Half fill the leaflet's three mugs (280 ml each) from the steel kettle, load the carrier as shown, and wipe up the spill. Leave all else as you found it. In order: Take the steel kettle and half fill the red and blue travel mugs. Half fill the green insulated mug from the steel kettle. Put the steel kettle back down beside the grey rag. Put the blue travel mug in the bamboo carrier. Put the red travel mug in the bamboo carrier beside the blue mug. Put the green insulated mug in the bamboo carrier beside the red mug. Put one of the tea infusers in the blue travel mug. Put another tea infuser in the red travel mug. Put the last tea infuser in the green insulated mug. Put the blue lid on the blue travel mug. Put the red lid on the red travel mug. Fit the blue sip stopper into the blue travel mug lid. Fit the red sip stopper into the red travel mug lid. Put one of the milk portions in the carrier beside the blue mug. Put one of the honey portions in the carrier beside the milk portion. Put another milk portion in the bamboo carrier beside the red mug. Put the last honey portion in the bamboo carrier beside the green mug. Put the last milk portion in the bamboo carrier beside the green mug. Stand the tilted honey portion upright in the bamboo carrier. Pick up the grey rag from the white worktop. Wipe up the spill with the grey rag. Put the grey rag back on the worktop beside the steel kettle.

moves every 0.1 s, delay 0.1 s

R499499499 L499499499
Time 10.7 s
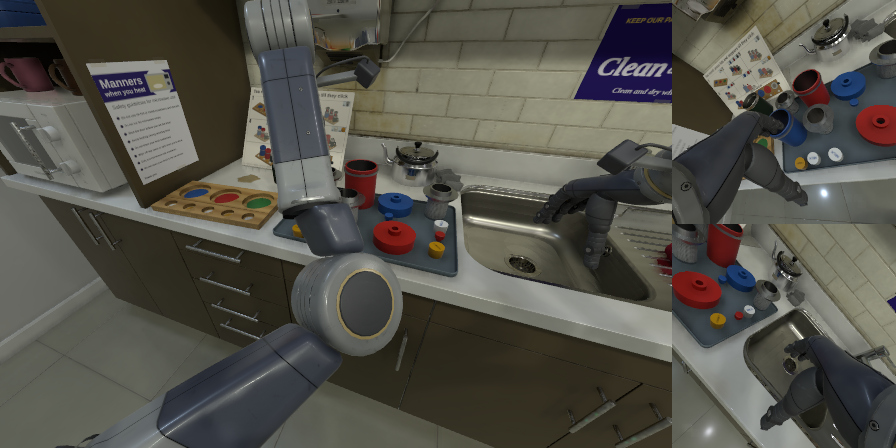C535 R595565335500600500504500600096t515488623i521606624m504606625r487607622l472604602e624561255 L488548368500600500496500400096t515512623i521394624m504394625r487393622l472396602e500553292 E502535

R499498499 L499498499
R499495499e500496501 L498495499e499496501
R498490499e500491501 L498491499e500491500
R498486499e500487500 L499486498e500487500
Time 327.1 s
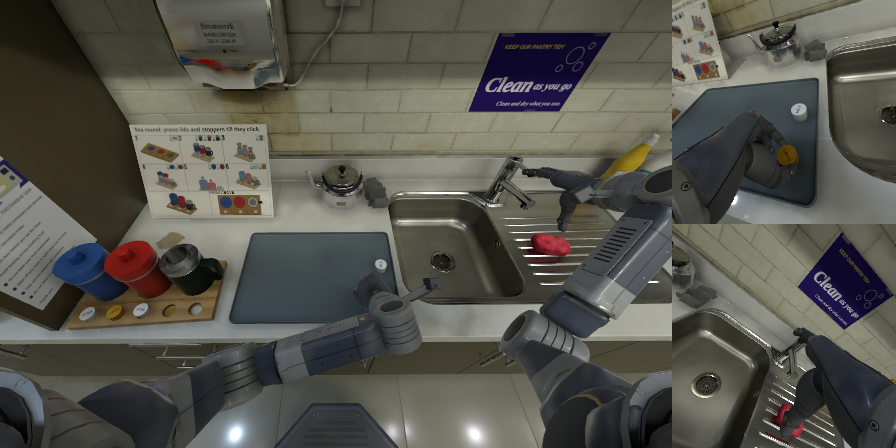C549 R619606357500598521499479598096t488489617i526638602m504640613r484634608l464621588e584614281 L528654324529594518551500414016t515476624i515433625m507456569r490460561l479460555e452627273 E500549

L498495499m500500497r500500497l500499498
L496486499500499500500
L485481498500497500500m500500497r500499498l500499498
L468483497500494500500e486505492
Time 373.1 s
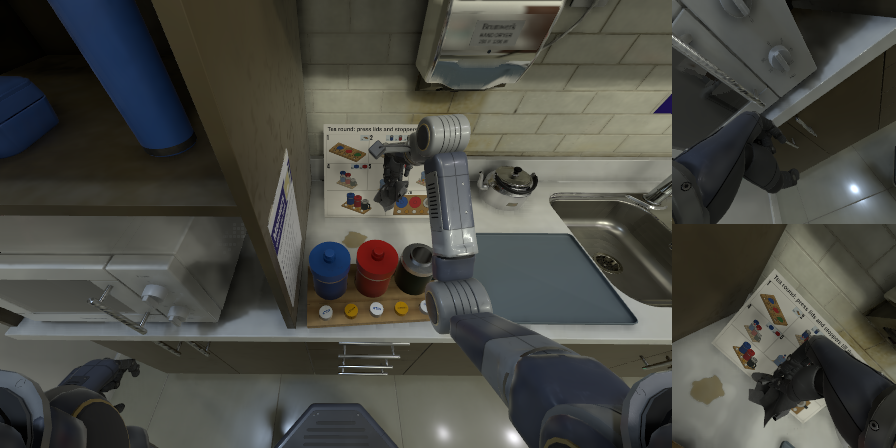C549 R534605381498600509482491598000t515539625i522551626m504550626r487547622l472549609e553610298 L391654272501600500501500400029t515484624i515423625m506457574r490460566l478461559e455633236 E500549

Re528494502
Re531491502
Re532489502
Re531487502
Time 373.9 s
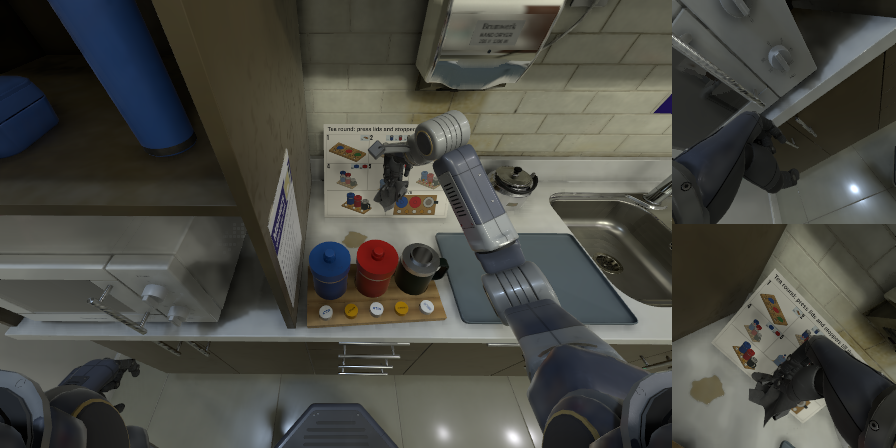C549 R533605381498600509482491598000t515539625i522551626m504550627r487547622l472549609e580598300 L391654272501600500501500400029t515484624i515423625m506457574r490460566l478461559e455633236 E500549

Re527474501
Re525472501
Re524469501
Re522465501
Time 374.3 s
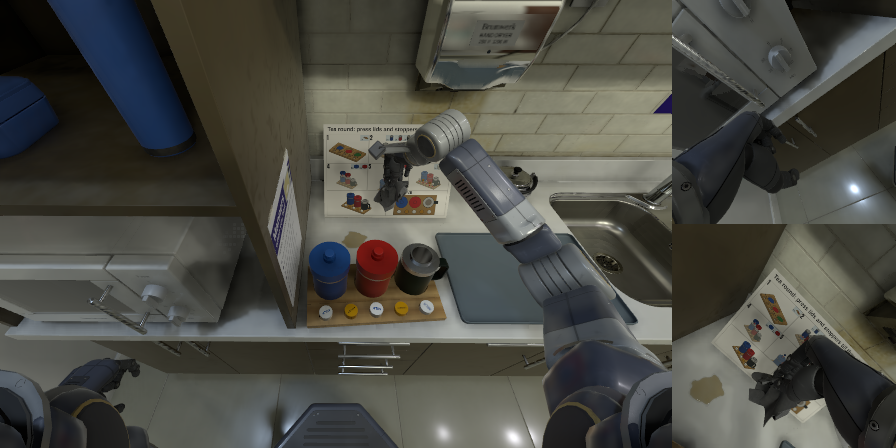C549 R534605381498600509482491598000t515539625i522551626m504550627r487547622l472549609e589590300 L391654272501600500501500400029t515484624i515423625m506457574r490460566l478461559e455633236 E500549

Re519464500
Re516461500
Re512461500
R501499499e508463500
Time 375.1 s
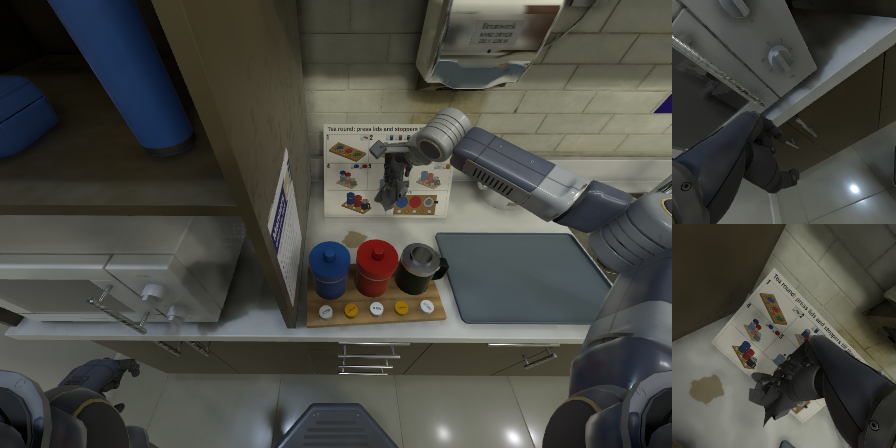C549 R534605381498600509482491598000t515539625i522551626m504550627r487547622l472549609e600563300 L391654272501600500501500400029t515484624i515423625m506457574r490460566l478461559e455633236 E500549

hold
hold
hold
hold
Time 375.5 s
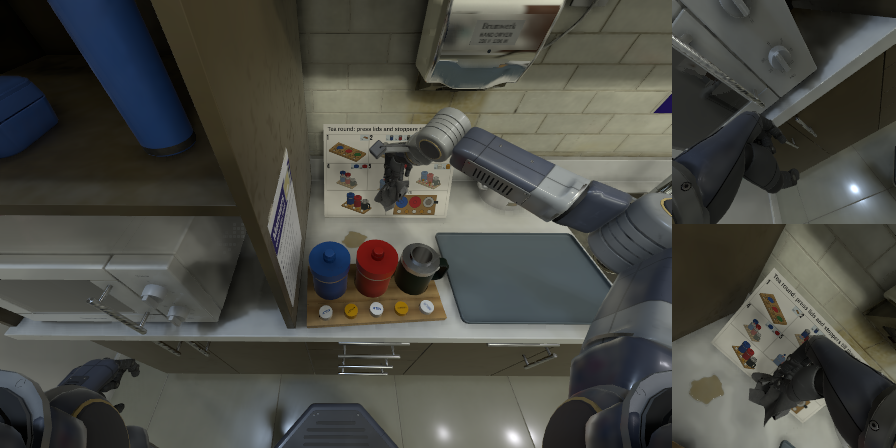C549 R534605381498600509482491598000t515539625i522551626m504550627r487547622l472549609e600563300 L391654272501600500501500400029t515484624i515423625m506457574r490460566l478461559e455633236 E500549

hold
hold
R496513501499500504500
R493527503499500508500
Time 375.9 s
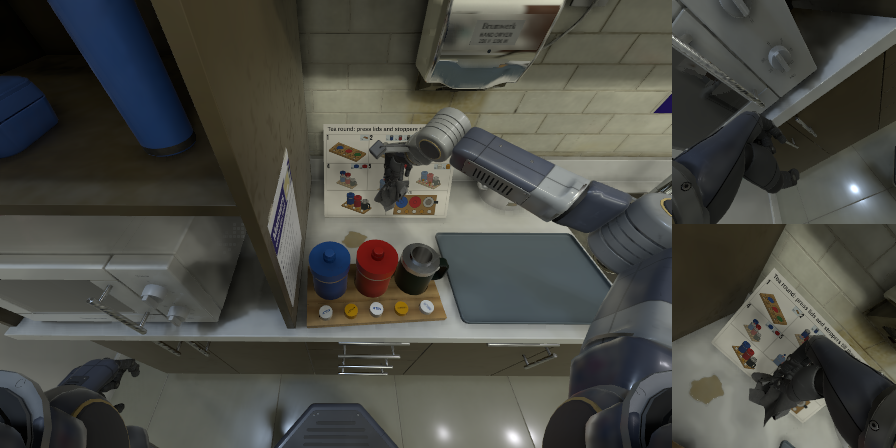C549 R533607382496600508482491598000t515539625i522551626m504550627r487547622l472549609e599565300 L391654272501600500501500400029t515484624i515423625m506457574r490460566l478461559e455633236 E500549

R492540504498500510500e497529497
R493546505498500510500e496530496
R494547503499500507500e495530495
R496544500500500504500e495526495
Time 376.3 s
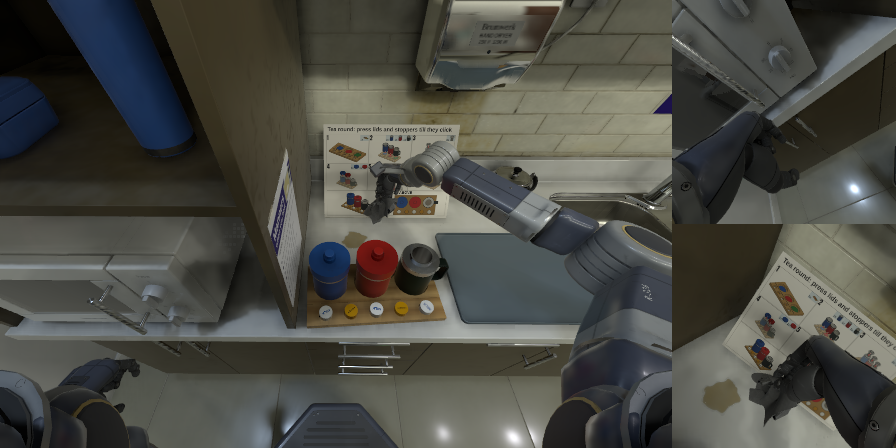C549 R529626384483598505483492598000t515539625i522550626m504550627r487547622l472549609e598578298 L391654272501600500501500400029t515484624i515423625m506457574r490460566l478461559e455633236 E500549

R498539499
R500535499
R500533499
R500532499e494514498
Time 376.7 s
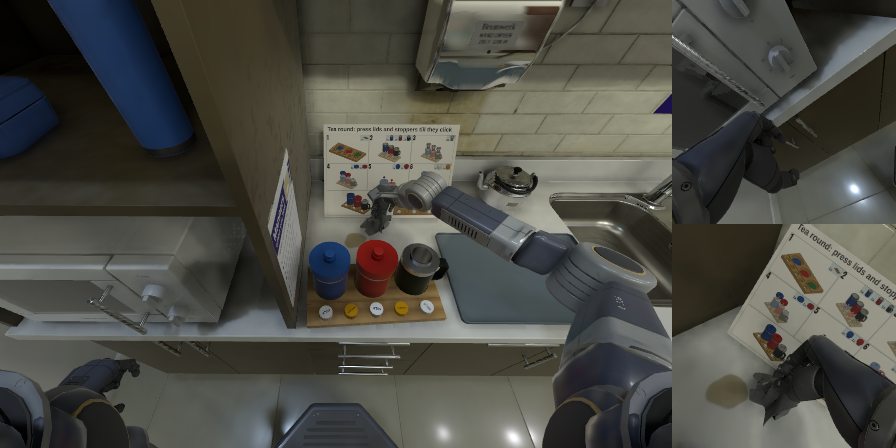C549 R529642384481598505483492598000t515539625i522550626m504550627r487547622l472549609e595587296 L391654272501600500501500400029t515484624i515423625m506457574r490460566l478461559e455633236 E500549

R500528499e494512498
R500524499e494511498
R500520498e495509499
R499517498e495508499
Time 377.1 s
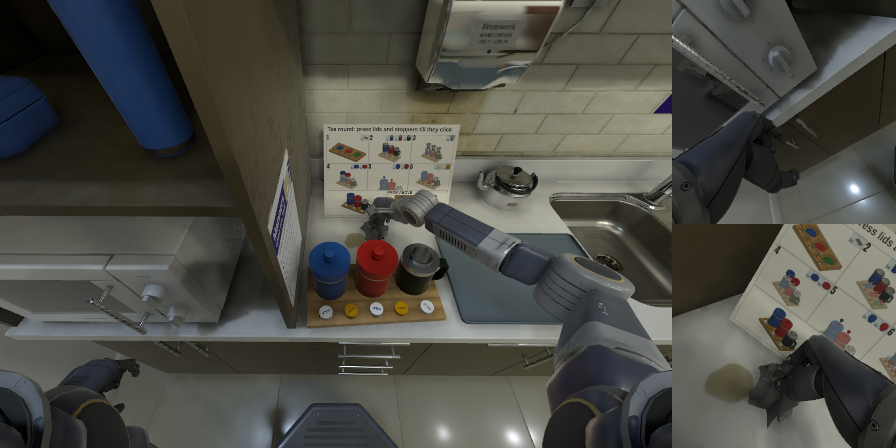C549 R529653384481598505483492598000t515539625i522550626m504550627r487547622l472549609e593591296 L391654272501600500501500400029t515484624i515423625m506457574r490460566l478461559e455633236 E500549

R494512499e493506501
R489508499e491504504
R485505499
R481504499
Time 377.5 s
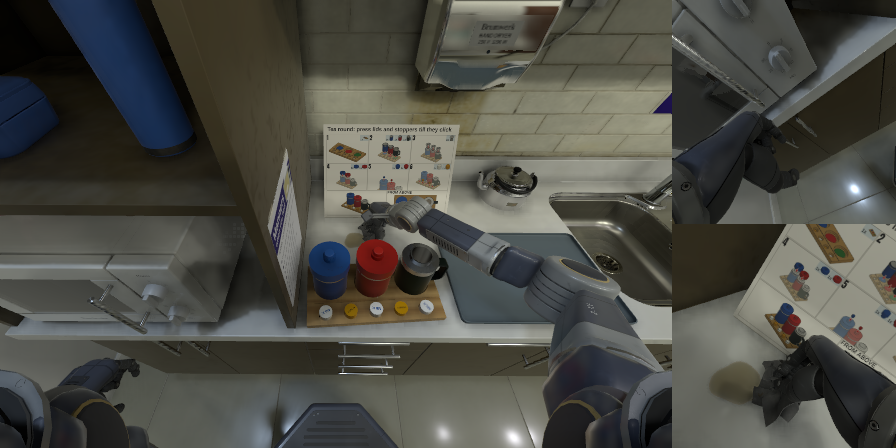C549 R526656384481598506483491598000t515539625i522550626m504550626r487547622l472549609e591593297 L391654272500600500501500400029t515484624i515423625m506457574r490460566l478461559e455633237 E500549

R481505499
R481504498
R480504498
R480504498
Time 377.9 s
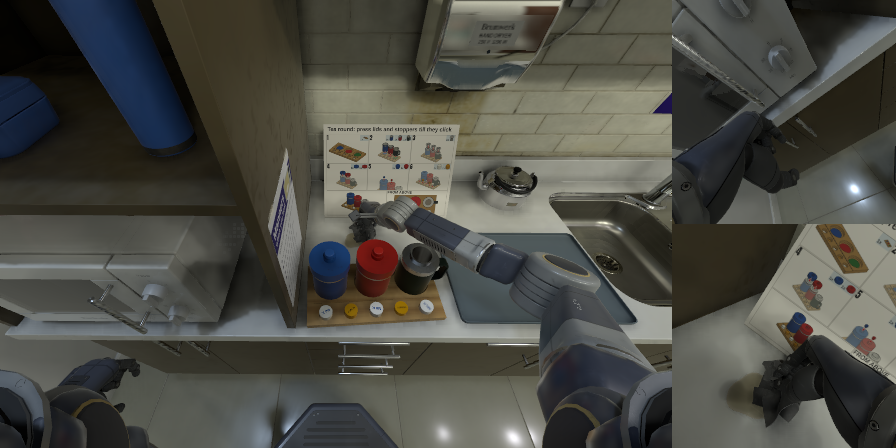C549 R517656385481598506483491598000t515539625i522550626m504550626r487547622l472549609e585594300 L391654272501600500501500400029t515484624i515423625m506457574r490460566l478461559e455633237 E500549

R481504498
R481504498e488500506
R481504498e487500507
R480504498e486501506
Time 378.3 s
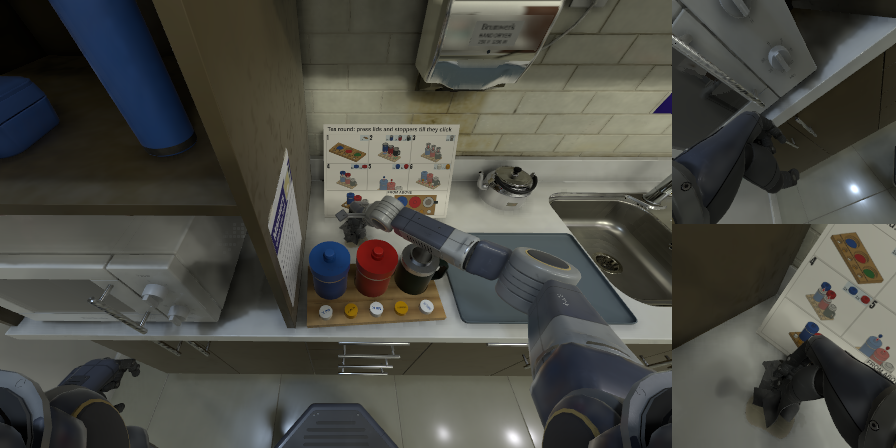C549 R510656385482598506483491598000t515539625i522550626m504550626r487547622l472549609e581594302 L391654272501600500501500400029t515484624i515423625m506457574r490460566l478461559e455633237 E500549

R480504498e486502505
R481504498e486501505
R481504497499500500500
R482504494497500500500
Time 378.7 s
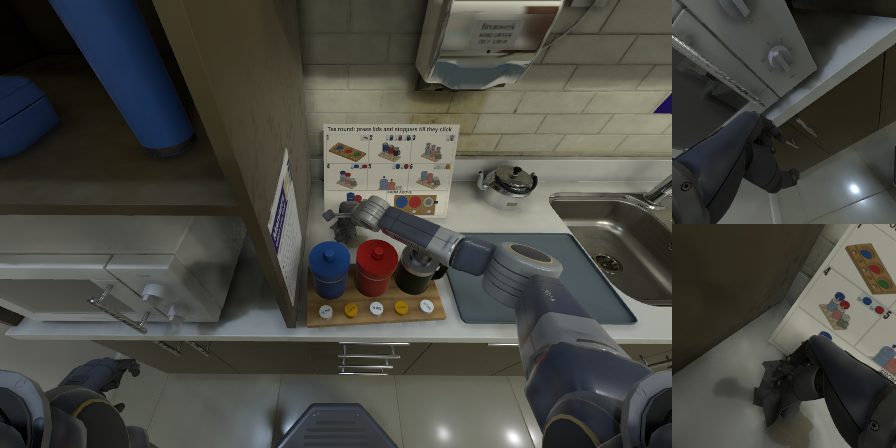C549 R501656384482598506483491598000t515539625i522550626m504550626r487547622l472549609e574594305 L391654272500600500501500400029t515484624i515423625m506457574r490460566l478461559e455633237 E500549

R488504489493500499500
R494504485490500499500
R504504486491500499500
R512504489494500499500
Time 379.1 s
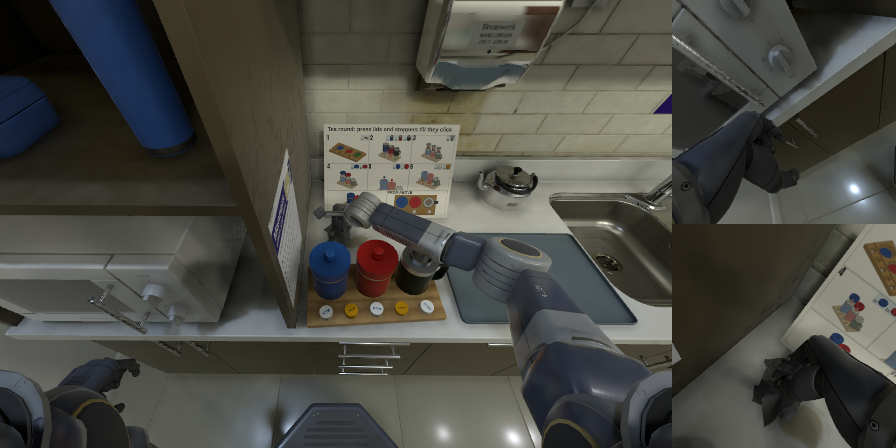C549 R499656380483598495483502599000t515539625i522550626m504550626r487547622l472549609e573593306 L391654272501600500501500400029t515484624i515423625m506457574r490460566l478461559e455633236 E500549

R518504493
R521504496498500500500e513499495
R522504498
R522504499
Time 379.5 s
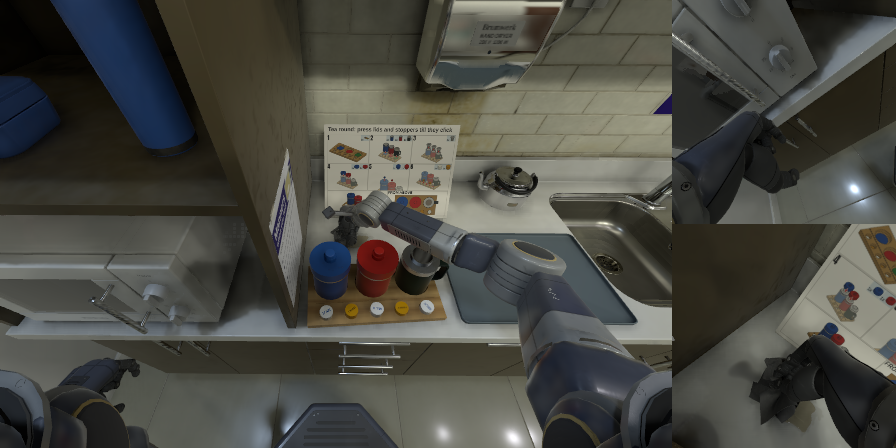C549 R505657379483598493483504598000t515539625i522550626m504549626r487547622l472549609e576593305 L391654272501600500501500400029t515484624i515423625m506457574r490460566l478461559e455633237 E500549

R521504498
R522504498
R522504498
R522504498
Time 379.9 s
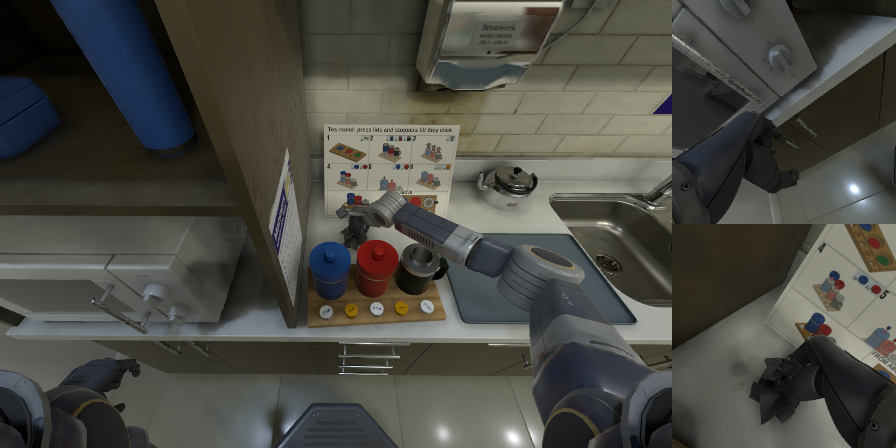C549 R514657379483598493483504598000t515539625i522550626m504549626r487547622l472549609e583594302 L391654272501600500501500400029t515484624i515423625m506457574r490460566l478461559e455633236 E500549

R521504498
R521504498e511499495
R522504499
R522504498
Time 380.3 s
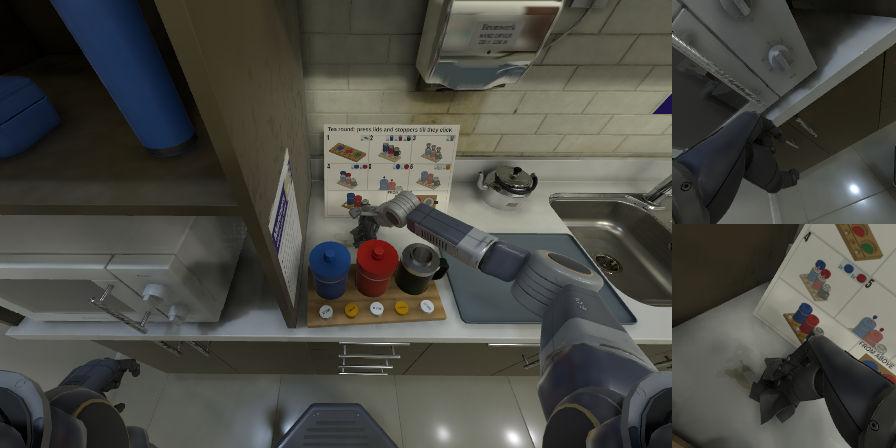C549 R521656379483598493483504598000t515539625i522550626m504549626r487547622l472549609e587593300 L391654272501600500501500400029t515484624i515423625m506457574r490460566l478461559e455633237 E500549

R521504496497501499500
R518504493495500499500
R511504488493500499500
R503504484491500498500
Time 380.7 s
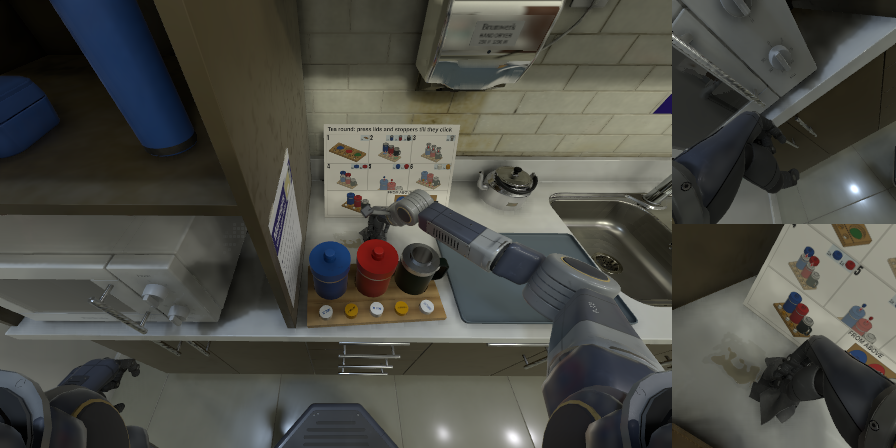C549 R528656377484598489483508598000t515539625i522550626m504550626r487547622l472549609e591593297 L391654272501600500501500400029t515484624i515423625m506457574r490460566l478461559e455633237 E500549

R493504487492500498500
R485504492495500499500
R481504495e489498508
R480504496e489498508
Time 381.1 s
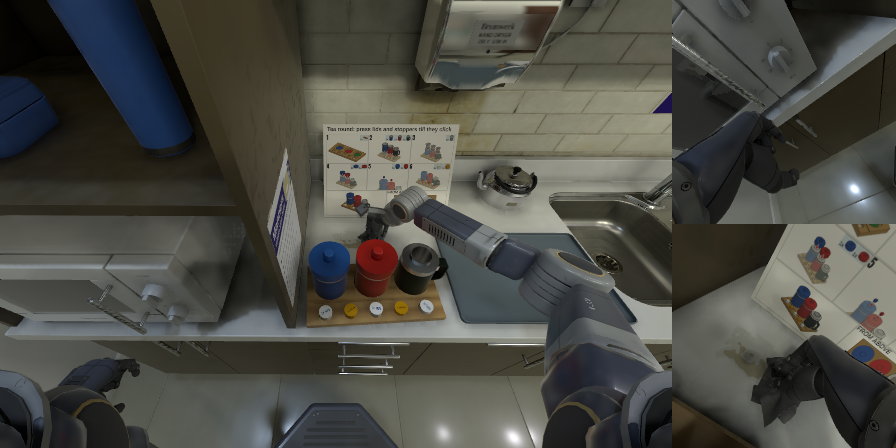C549 R524656373486597481484516597000t515539625i522550626m504549626r487547622l472549609e589592299 L391654272500600500501500400029t515484624i515423625m506457574r490460566l478461559e455633237 E500549

R480504497
R480504498
R480503498
R480503498
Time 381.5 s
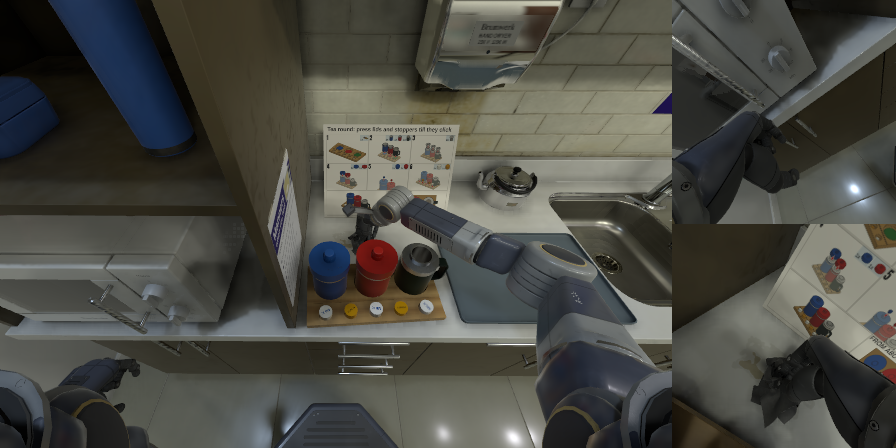C549 R515657373486597481484517597000t515539625i522550626m504549626r487547622l472549609e583591303 L391654272501600500501500400029t515484624i515423625m506457574r490460566l478461559e455633237 E500549

R480504498
R480503497
R480503497
R480503498e487497507
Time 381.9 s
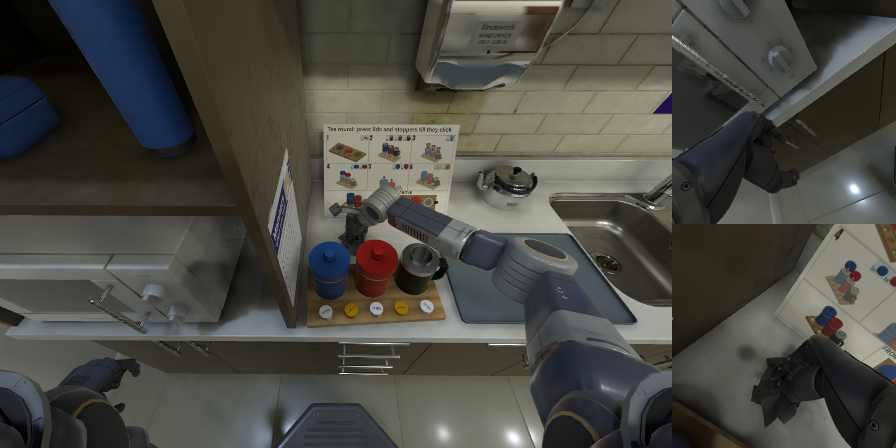C549 R508657373486597481484517597000t515539625i522550626m504549626r487547622l472549609e579591305 L391654272501600500501500400029t515484624i515423625m506457574r490460566l478461559e455633237 E500549

R480503498
R481503497
R483503494497500500500
R486503490494500499500
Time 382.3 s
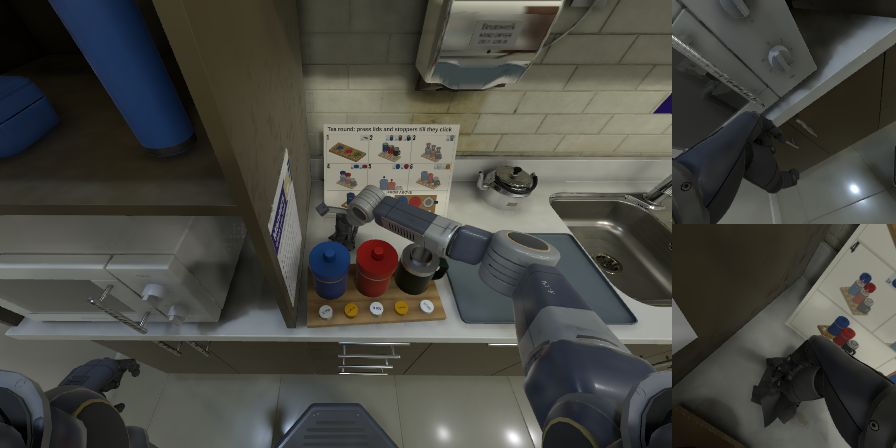C549 R501657373486597480484517597000t515539625i522550626m504549626r487547622l472549609e573590308 L391654272501600500501500400029t515484624i515423625m506457574r490460566l478461559e455633237 E500549

R493503486491500499500
R501504485490500499500
R511504489493500499500
R518503493496500500500
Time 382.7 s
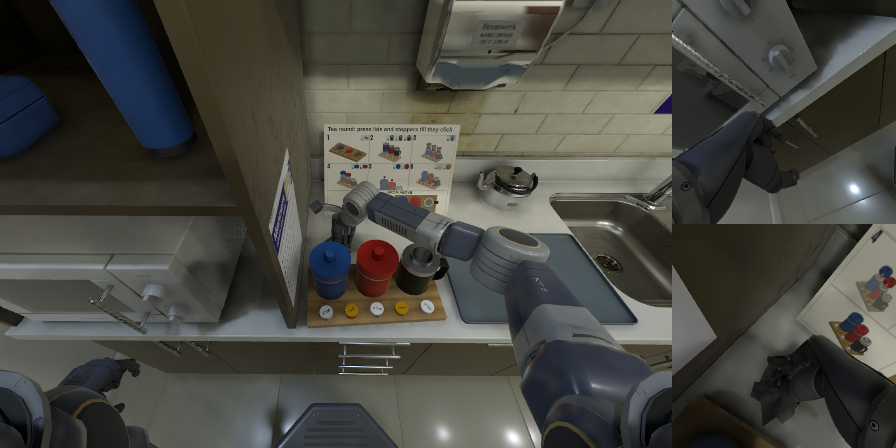C549 R500657368488594469484529594000t515539625i522550626m504549626r487547622l472549609e571589309 L391654272501600500501500400029t515484624i515423625m506457574r490460566l478461559e455633236 E500549

R521503495
R522503497
R522503498e513500495
R521503499e513499495
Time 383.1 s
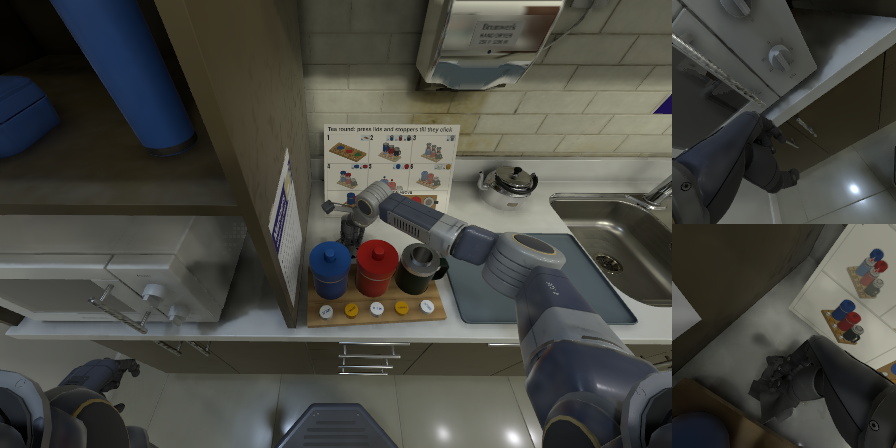C549 R508657367487594468484530594000t515539625i522550626m504549626r487547622l472549609e577590306 L391654272501600500501500400029t515484624i515423625m506457574r490460566l478461559e455633237 E500549

R521503498
R521503498
R522503498
R522503498
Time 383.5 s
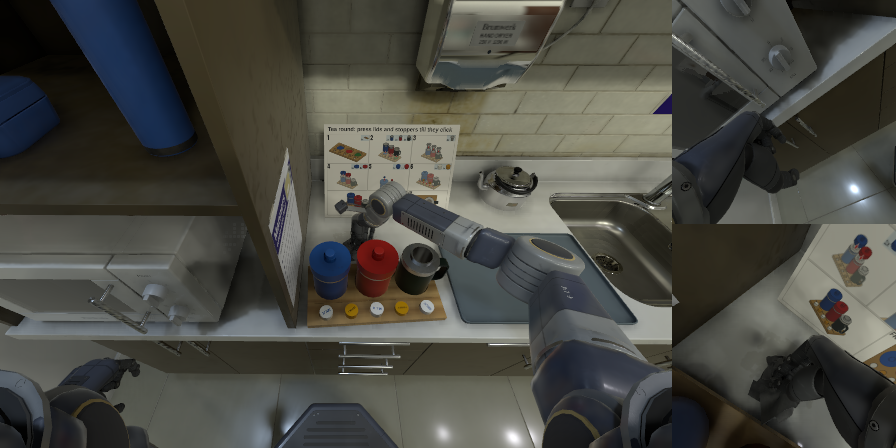C549 R515657367487594468484530594000t515539625i522550626m504549626r487547622l472549609e581590304 L391654272501600500501500400029t515484624i515423625m506457574r490460566l478461559e455633237 E500549

R522503498
R520503498
R513503498
hold
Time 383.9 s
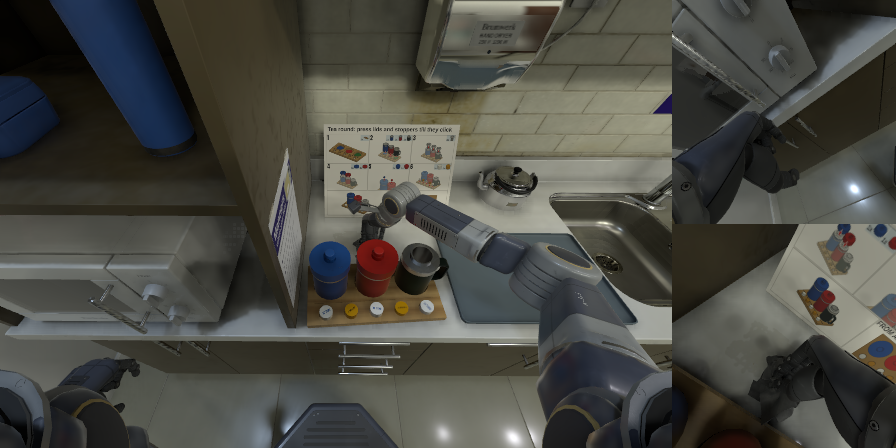C549 R522657367487594468484530594000t515539625i522550626m504549626r487547622l472549609e586591301 L391654272501600500501500400029t515484624i515423625m506457574r490460566l478461559e455633237 E500549

R503503498
hold
R504503498
R511503498
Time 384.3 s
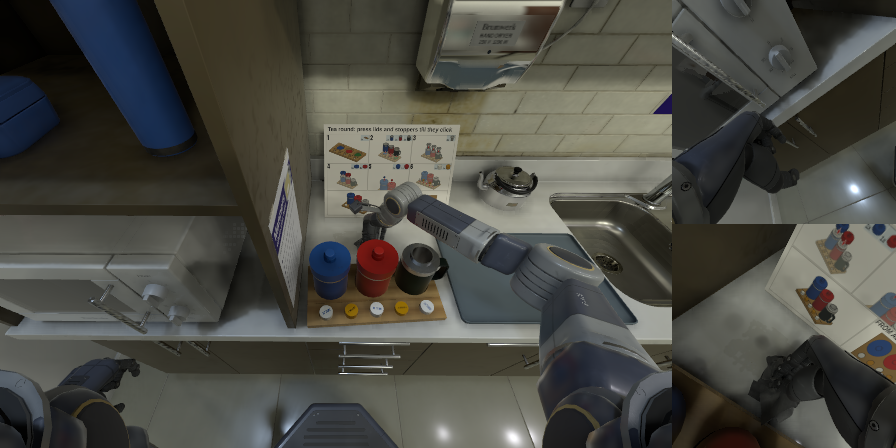C549 R522657367487594468484530594000t515539625i522550626m504549626r487547622l472549609e586591301 L391654272501600500501500400029t515484624i515423625m506457574r490460566l478461559e455633237 E500549

R518501498e509497496
R518492500
R513482502
R507471504
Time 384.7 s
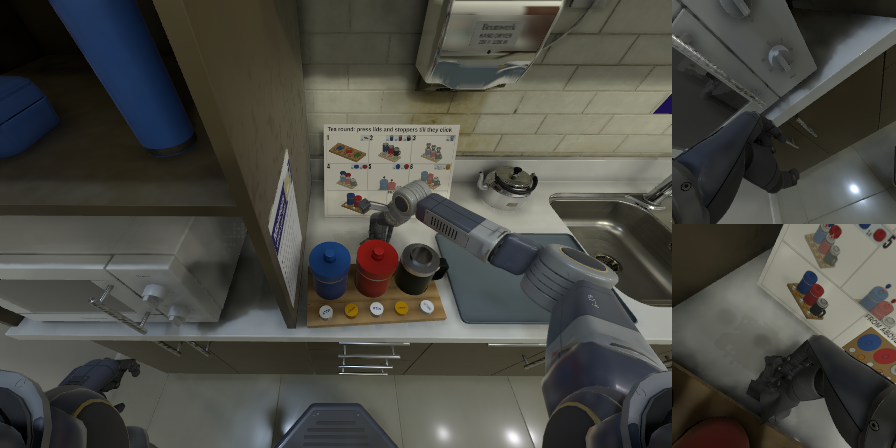C549 R528653367487594467484531594000t515539625i522550626m504550626r487547622l472549609e590589299 L391654272501600500501500400029t515484624i515423625m506457574r490460566l478461559e455633236 E500549

R502465504
R499463504
R499463504e500480509
R500463505e500479508
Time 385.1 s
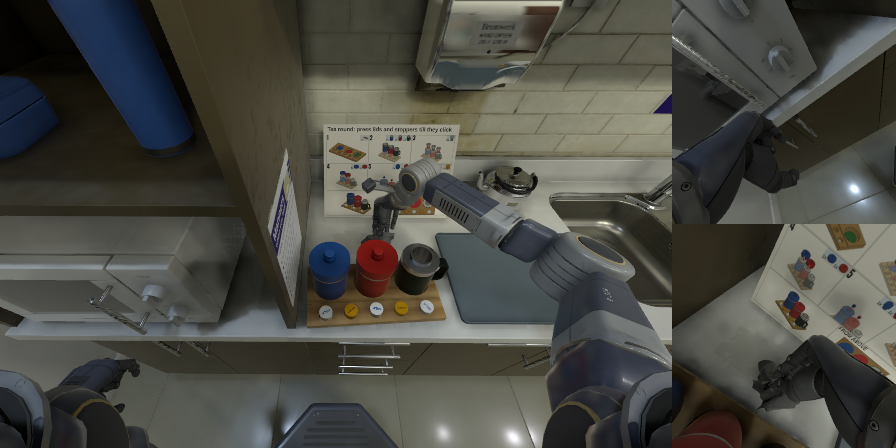C549 R529640369487594467484531594000t515539625i522550626m504550626r487547622l472549609e591584301 L391654272501600500501500400029t515484624i515423625m506457574r490460566l478461559e455633236 E500549

R501464505e499481507
R501464505e498482507
R501464504e498480507
R506463505502500499500e501481504
